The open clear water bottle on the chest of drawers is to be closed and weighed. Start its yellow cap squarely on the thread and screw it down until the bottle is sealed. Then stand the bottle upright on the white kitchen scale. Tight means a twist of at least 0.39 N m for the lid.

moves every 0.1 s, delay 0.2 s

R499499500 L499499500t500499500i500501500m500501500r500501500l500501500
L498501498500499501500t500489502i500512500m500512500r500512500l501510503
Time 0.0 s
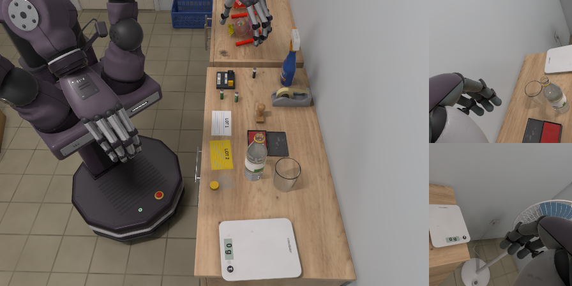C552 R450619352500600500568500427114t515476637i521609641m504609641r487610636l472611618e341564397 L519616440500600500432500573114t515524637i521391641m504391641r487390636l472389618e431566517

L497504493499498502500t500488502l501511502
R499500501 L495511484499495505500t500484501i500511500m500512500r500512500l500514501
L493518474498493508500t500486500i500512500m500512500r500512500l500512500
L489525463498490511500t500488500i500512500m500512500r500512500l500512500
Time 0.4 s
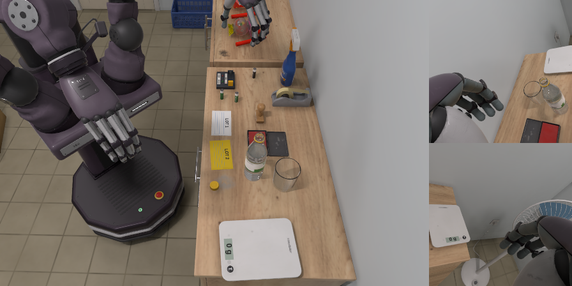C552 R450619352500600500568500427114t515476637i521609641m504609641r487610636l472611618e341564397 L519618438498600500430499572096t515513639i521402641m504402640r487401636l473400621e432566517

L485529456497488513500t500488500i500512500m500512500r500512500l500512500
L480531452497487513500t500495500i500512500m500512500r500512500l500510500
L478531451498486512500t500497500i500505500m500505500r500505500l500505500
L476531451499486510500t500499500i500504500m500504500r500504500l500502500
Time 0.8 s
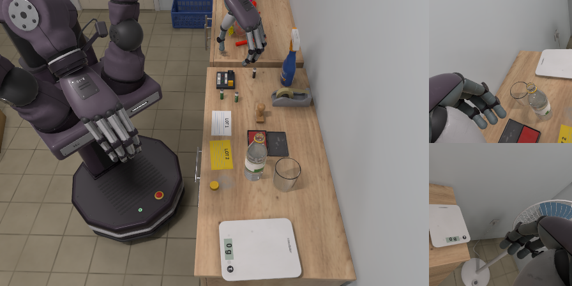C552 R450619352500600500568500427114t515476637i521609641m504609641r487610636l472611618e341564397 L514627424484599496422490562065t515496640i521417641m504417641r488417636l473417621e438565511

L475533452500485509500i500502500m500502500
L475536454501484508500t500498500
L476538456502483507500t500498500i500502500
L479542459504483505500t500492500i500505499m500503499
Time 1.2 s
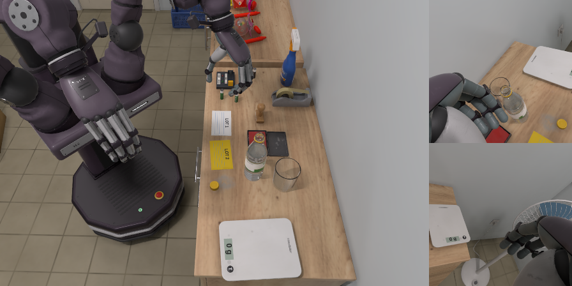C552 R450619352500600500568500427114t515476637i521609641m504609641r487610636l472611618e341564397 L505639405472596491414479547057t515495640i521423641m504423641r488422636l473420621e448565503

L482546462505482503500t500499500i500500499m499500500
L485550465506481500500i500498500m500499500
L489552468506480498500
L493555472507481495500
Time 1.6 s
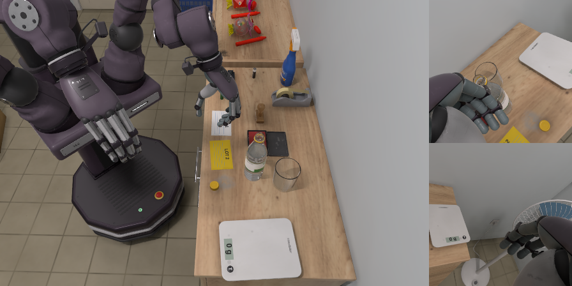C552 R450619352500600500568500427114t515476637i521609641m504609641r487610636l472611618e341564397 L498655390468594490408471526051t515490640i521425640m504424640r488422636l473420621e459567490

L497557475508481492500
L501558478508482489500
L504558480507484487500
L506555483506486486500
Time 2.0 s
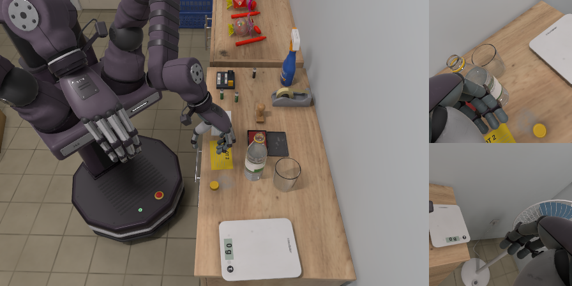C552 R450619352500600500568500427114t515476637i521609641m504609641r487610636l472611618e341564397 L496676380477597493403477500054t515492640i521423640m504423640r488422636l473420621e469573471

L506550486505488486500
L506539489503491488500
L505528493502494491500
L503515496e503514484
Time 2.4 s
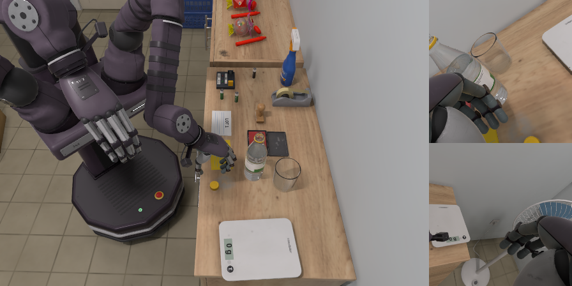C552 R450619352500600500568500427114t515476637i521609641m504609641r487610636l472611618e341564397 L500696374494600499402494482054t515492640i521423640m504423640r488422636l473420621e472584450

L501507499
L500501501500499499500
L500499501
hold
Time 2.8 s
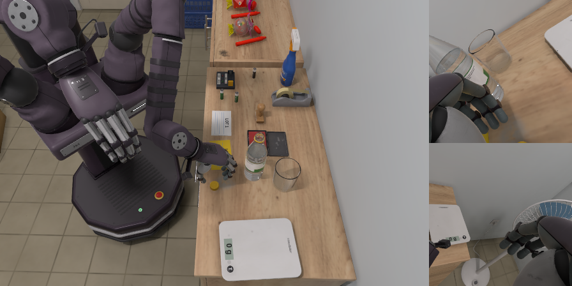C552 R450619352500600500568500427114t515476637i521609641m504609641r487610636l472611618e341564397 L501702372500600500403500478054t515492640i521423640m504423640r488422636l473420621e473589442

hold
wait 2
L499499502
hold
hold
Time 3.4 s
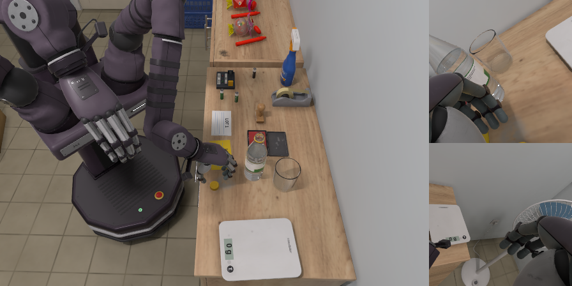C552 R450619352500600500568500427114t515476637i521609641m504609641r487610636l472611618e341564397 L501702372500600500403500477054t515492640i521423640m504423640r488422636l473420621e473589442

hold
L499502501t500495500i500505500m500505500r500505500l500505500
L499506501
L499513501t499500500i501500500m500499500
L499518501t500494499i500502499m500500499
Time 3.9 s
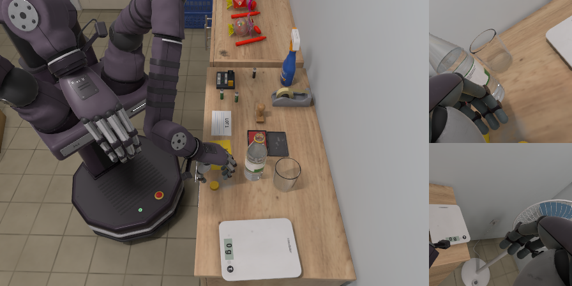C552 R450619352500600500568500427114t515476637i521609641m504609641r487610636l472611618e341564397 L501703372500600500403500477049t515490640i521426641m504426640r488425636l473423621e473589442

L499521501t500499500i500501500m500502500
L498520501499500501500t501494500i499505500
L498518501t500502501i500500501
L499514502t500502500
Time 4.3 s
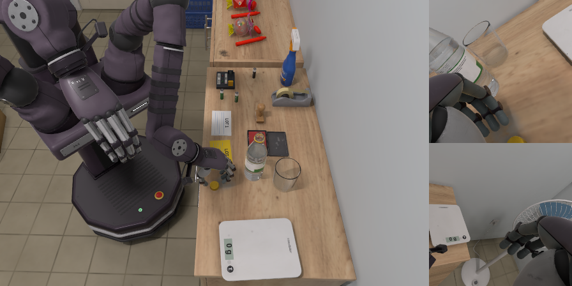C552 R450619352500600500568500427114t515476637i521609641m504609641r487610636l472611618e341564397 L501709372500600500403500477043t515486639i521428640m504428640r488427636l473425621e473592439

L500510501
L500506501
hold
L499501501
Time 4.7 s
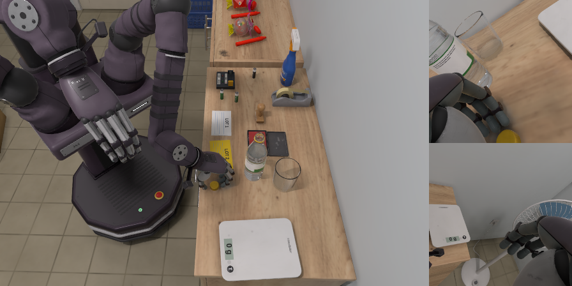C552 R450619352500600500568500427114t515476637i521609641m504609641r487610636l472611618e341564397 L500715372499600500403499477044t515488640i521428641m504429640r488427636l473425621e474595437

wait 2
L499499501t500488500i500512500m500512500r500512500l500512500
L499498501
Lt500489500i500512500m500511500r500512500l500511500
Lt500501500i500501500m500501500r500506500l500506500
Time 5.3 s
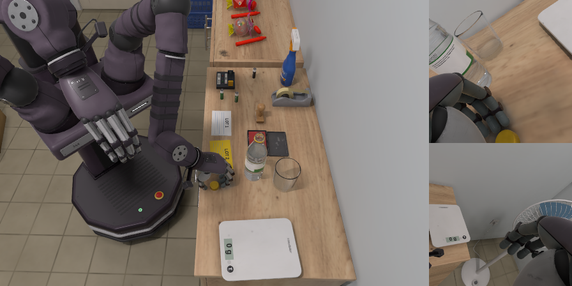C552 R450619352500600500568500427114t515476637i521609641m504609641r487610636l472611618e341564397 L501715373500600499403500477039t515485640i521430641m504432641r487430636l473428621e474595437

Lt501490497i499505497m500502498r500504500
Lt502478494i499511495m500505497
Lt502470491i499515494m500508496
Lt502473492
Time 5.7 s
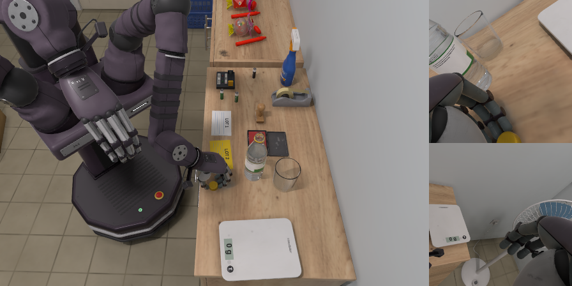C552 R450619352500600500568500427114t515476637i521609641m504609641r487610636l472611618e341564397 L500715373499600500403499477026t515480640i521439641m504439641r487443636l473440621e474595437

Lt502473492i498518494m501510496r500502500l500502500
Lm501511496
hold
hold
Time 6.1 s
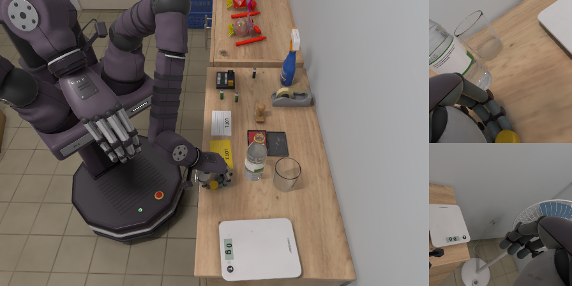C552 R450619352500600500568500427114t515476637i521609641m504609641r487610636l472611618e341564397 L500715373499600500403499477023t515476639i521438640m504438640r488444636l473441621e474595437

Rt500504502i500495500m500494500r500495500l500496502 L500495501
Rm500490500 L500489501t501475493i499516494m500510497
Ri500495500m500495500r500495500 L500479502500499500500
R500500501t500506501i500495500m500496500r500495500l500495501 L500468504500496500500t501476493m501509496
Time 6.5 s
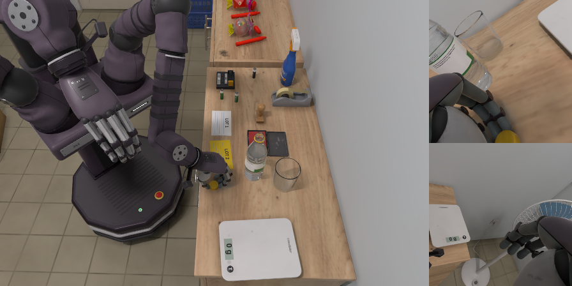C552 R450619352500600500568500427114t515476638i521608641m504608641r487609636l472610619e341564397 L500714373499600500403499477023t515477639i521439641m504439640r488445636l473442621e474595437

R502504502501499497500t500504501i500499500m500499500r500495500 L502454508500491500500t502477494i499515495
R507509504504498494500t500509503i500497501m500497500 L503443513500485500500t501478494m501509496e492478521
R514519506507497489500t500501500i500499500m500499500 L504433518501479500500i499514495e491477524
R521529508511496484500t500507501i500495500m500498500 L506428523501473500500t501478494
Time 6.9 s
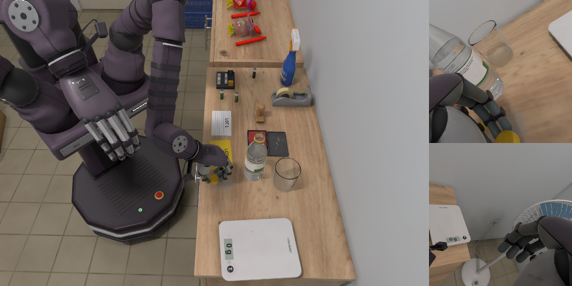C552 R450619352501600501569500427102t515483640i521602641m504601641r488601636l472603621e341564397 L501704374500600499404499472023t515477639i521439641m504439641r488445636l473442621e472589442

R527540510514496480500t500512502i500493500m500497500 L506426525501470500500
R531546512517496476500t500516502i500491501m500495500 L506427527501468501500t502479494
R533550513519497475500t500493498i500503500m500501500 L506430528501467501500
R534551513520499474500m500503500 L508435529501466501500
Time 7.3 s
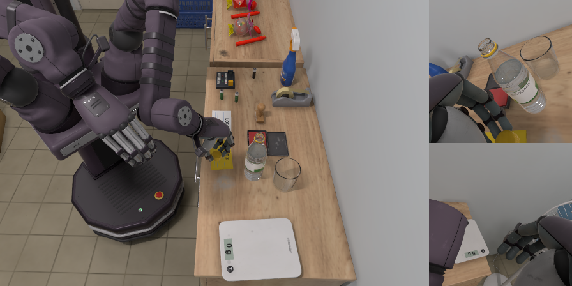C552 R458629355518598513572496430090t515492642i521597641m504598641r488600636l472603621e341564396 L503678381500600499417500444023t515477639i521439641m504439641r488445636l473442621e468581451

R535551512520502475500i500506499 L507442528501466500500
R535551512521504475500 L507450526501469500500
R536551513522506476500 L505461521501475500500t501478494i499515495
R537551515522507476500 L503473515501483501500
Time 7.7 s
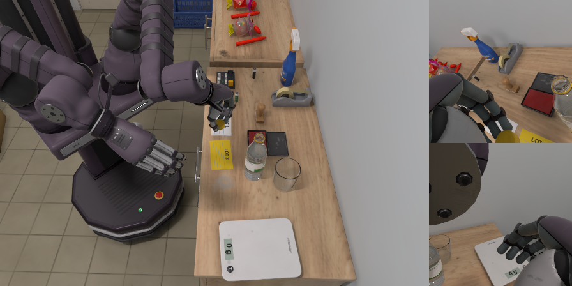C552 R473647361545581536572491431098t515486640i521599641m504599641r488600636l472603621e351566390 L506654391500600499447499415023t515477639i521439641m504439641r488445636l473442621e465576457

R539551517522509476500e564536457 L502485509501490500500e495498497
R540551518521511476500 Le494498496
R541550520521513477500
R542549520520514477500
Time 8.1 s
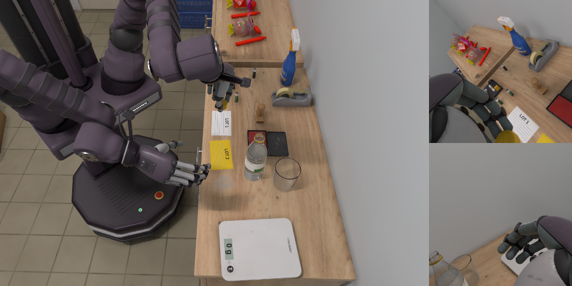C552 R488664367569552550563491423099t515485640i521600641m504599640r488600636l472603621e370575374 L507643397500600499470499405023t515477639i522439641m504439641r488445636l473442621e463575458

R539546520518515479500
R534540518515515481500 Lt502479495i498514495
R525529514511512486500
R517519510507508490500
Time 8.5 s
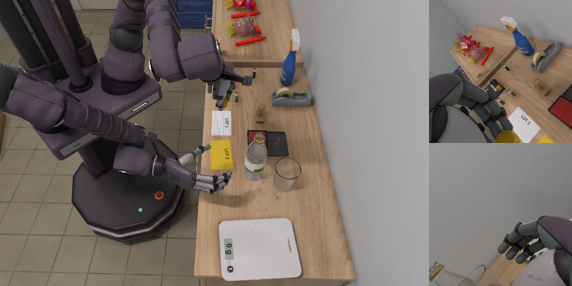C552 R504680373587517546548496412099t515485640i521600641m504599640r488600636l472603621e396598361 L507643397500600500471500404023t515477639i522439641m504439641r488445636l473442621e462574457

R508509505503505495500
R503504503
hold
hold
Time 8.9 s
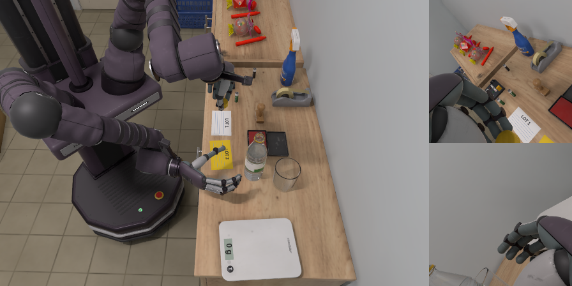C552 R512688376593500536536500407099t515485640i521600641m504599640r488600636l472603621e408614360 L507643397500600500471500404023t515477639i521439641m504439641r488445636l473442621e462574457

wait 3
R499498500 L498499500
hold
R499498501
hold
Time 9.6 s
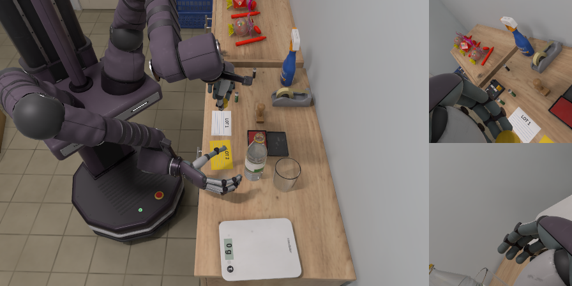C552 R513688377593500536536500407099t515485640i521600641m504599640r488600636l472603621e408615360 L507643397500600500471500404023t515477639i521439641m504439641r488445636l473442621e462574457

hold
R503499502t500506500i500490500m500495500r500495500l500490500
R509499505
R518499509t500505500i500495500m500495500r500495500l500497499
R526499513501499500500t500505500i500498500m500495500r500495500l500499499
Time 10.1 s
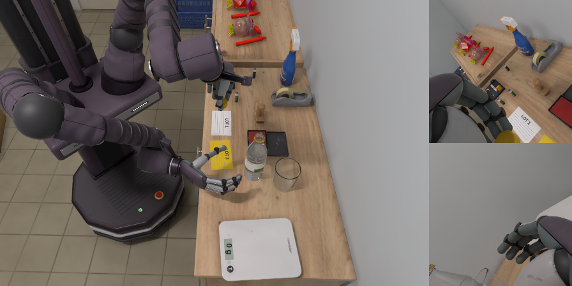C552 R513688377593500536536500407096t515486640i521597641m504598641r488599636l472599621e408615360 L507643397500600500471500404023t515477639i521439641m504439641r488445636l473442621e462574457

R531500515t500501500m500499500r500495500
R532500515t500508501i500494500m500499500
R528500514t499500500i500499500
R523499510t500507501i500497500m500497500
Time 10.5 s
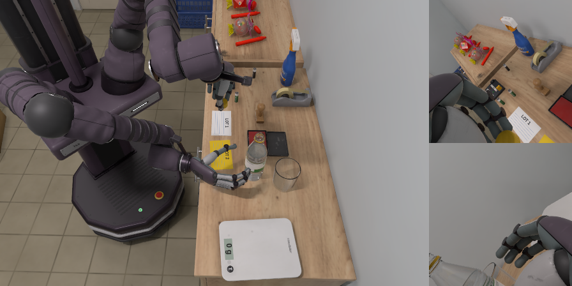C552 R522688381593500536536500407082t515493640i521590641m504592641r488592636l472593620e413617363 L507643397500600500471500404023t515477639i521439641m504439641r488445636l473442621e462574457

R516499508t500498499i500503500
R509499504i500502500
R504499503
hold
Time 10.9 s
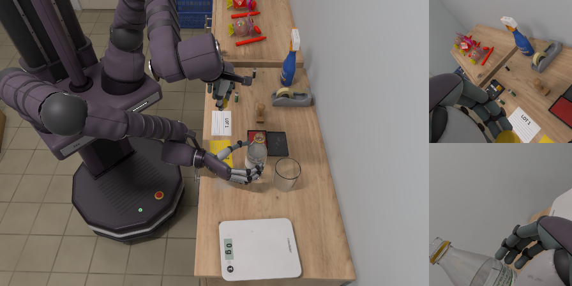C552 R531688385593500536536500407075t515498640i521587641m504590641r488590636l472593620e418621367 L507643397500600500471500404023t515477639i521439641m504439641r488445636l473442621e462574457

hold
hold
Rt500506500i500494500m500494500r500494500l500493500
Rt500512500i500488500m500488500r500488500l500487500
Rt500512500i500488500m500488500r500488500l500487500
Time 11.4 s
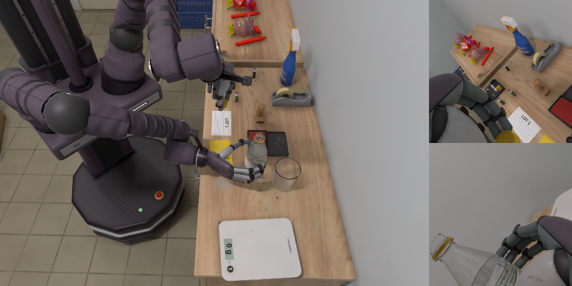C552 R532688386593500536536501407079t515495639i521589641m504590641r488590636l472593620e419621367 L507643397500600500471500404023t515477639i521439641m504439641r488445636l473442621e462574457

Rt500510500i500497500m500497500r500488500l500487500
Rt500499501i500500499r500499500l500497500
Rt500508500i500494499m500497499r500499499
Rt501520498i499487498m500493498r500496499
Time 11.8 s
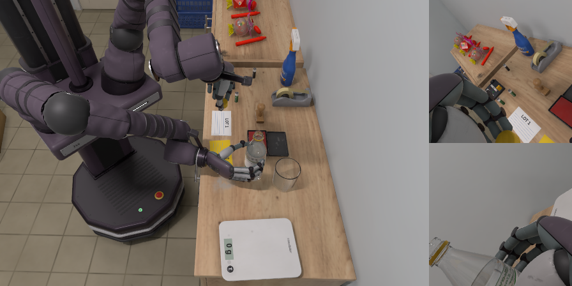C552 R532688385593500536536500407059t515505639i521579641m504579641r487579636l472577620e419621367 L507643397500600500471500404023t515477639i521439641m504439641r488445636l473442621e462574457

Rt501528496i499484497m500491498
hold
Rt501528496i500481497m500488498r501495499l500496500
hold
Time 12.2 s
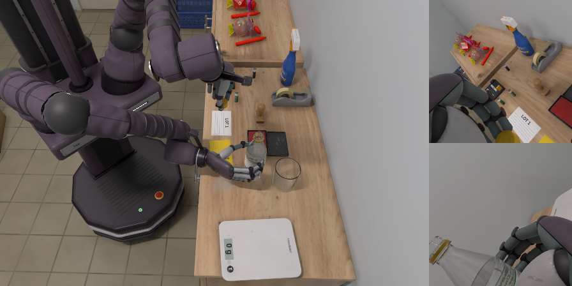C552 R532688385593500536536500407056t515508640i521578640m504579640r487579636l472577620e419621367 L507643397500600500471500404023t515477639i521439641m504439641r488445636l473442621e462574457

Rr501495499
Rr500495499
hold
hold
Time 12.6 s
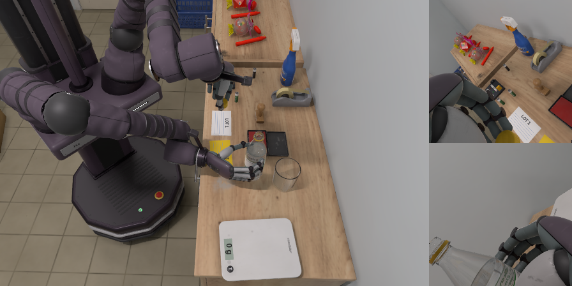C552 R532688385593500536536500407054t515508640i521576641m504577641r488578636l472574620e419621367 L507643397500600500471500404023t515477639i521439641m504439641r488445636l473442621e462574457

hold
R499497500 Lt501480495
R499493500
R498489500
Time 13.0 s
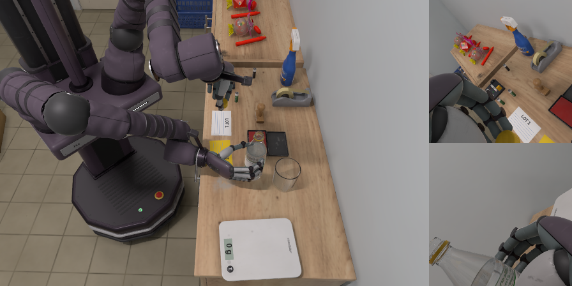C552 R532688385593500536536500407054t515507640i521576641m504577641r487577636l472574620e419621367 L507643397500600500471500404023t515477639i521439641m504439641r488445636l473442621e462574457

R496483499t502529495i499483496
R492481499
R486481496
R479483494 L497499499
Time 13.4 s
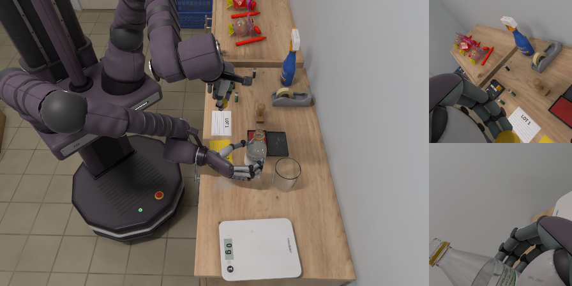C552 R532686385593500536536501407054t515507640i521576641m504577641r487577636l472574620e418619367 L507643397500600500471500404023t515477639i521439641m504439641r488445636l473442621e462574457

R472487492500499499500 L494499496
R466491491e481484491 L489499492e493501491
R462496489 L483500486e486501484
R460496489500499500500 L477500480e480501478
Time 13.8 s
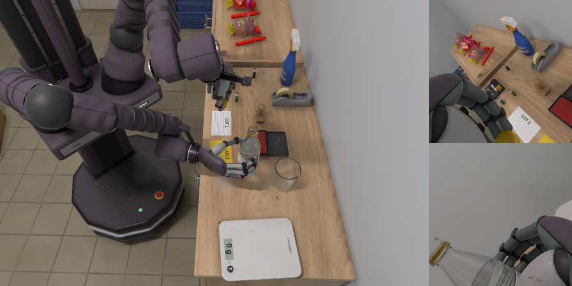C552 R525680383593500537537500407054t515507640i521576641m504577641r487577636l472574620e412612365 L507643397500600500471500404023t515477639i521439641m504439641r488445636l473442621e462574457

R460498488500499500500 L471500474e477502473
R460497489 L466499470e474504470
R460498489 L463499468e471507468
R460497489500499499500 L463500467e469510467
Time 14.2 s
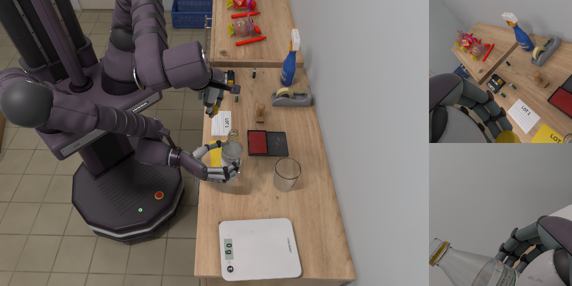C552 R511679379593500538538500407054t515507640i521576641m504577641r487577636l472574620e404607361 L499643390500600500471500404023t515477639i521439641m504439641r488445636l473442621e456574450

R460497489 L465500469499500501500e469511468
R460498489500499500500 L468501472e473512472
R461498489500499500500 L474502478e478512477
R463498490 L480504483e482511481
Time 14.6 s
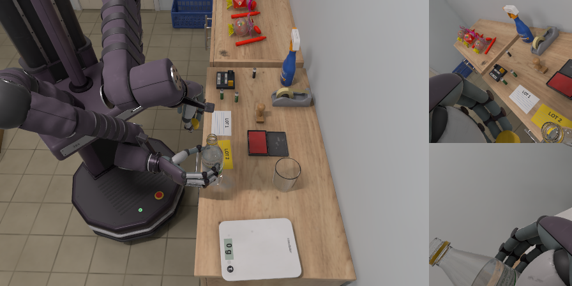C552 R496678375592500538538500408054t515507640i521576641m504577641r487577636l472574620e396603358 L486643378500600500471500404023t515477639i521439641m504439641r488445636l473442621e444577439

R468498492 L488505490
R474498494500499500500t503529495r500496500 L493505495
R482498496 L497504499
R489498497 L499503501
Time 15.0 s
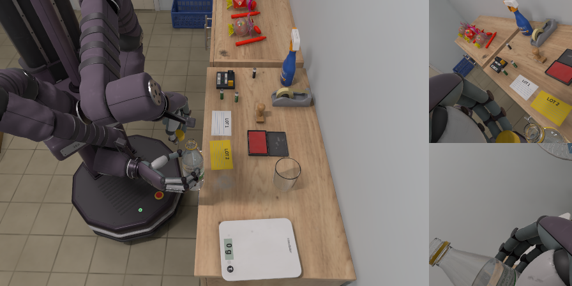C552 R483678370592500539539500408054t515507640i521576641m504577641r487577636l472574620e387599355 L478645370499600500471499404023t515477639i521439641m504439641r488445636l473442621e437581432

R494499499
hold
L500499501
hold
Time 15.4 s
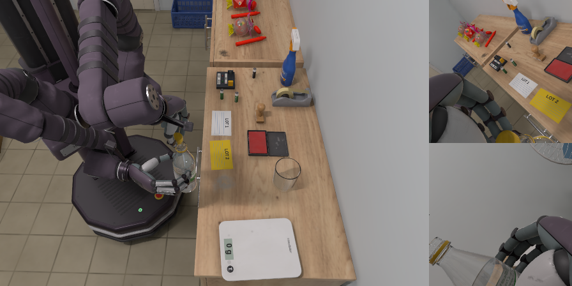C552 R478678369592500540540501408054t515507640i521576641m504577641r487577636l472574620e383598354 L478646370499600500471499404023t515477639i521439641m504439641r488445636l473442621e437581431

hold
hold
hold
R500498502 L500499502
